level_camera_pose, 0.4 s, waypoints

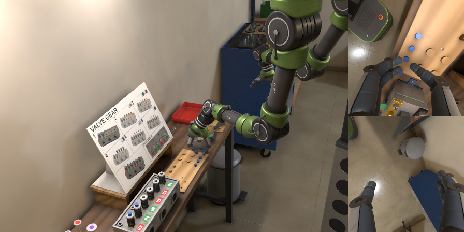R 439 908 1801, -12 96 26, -67 -27 69, 126, tips 0 -75 146, 12 74 147, -12 74 147. L 48 979 1358, 3 100 0, -100 3 9, 16, tips 0 17 145, 12 -16 147, -12 -16 147. Base. Camera 1867, -4 50 87, 100 8 0
R610727700488596526433473569126t500500500i500500500m500500500 L512745589503600500400503509016t500500500i500500500m500500500 B500500500

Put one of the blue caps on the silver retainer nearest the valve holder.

L512750589503600500400503509016t500500501i500501500
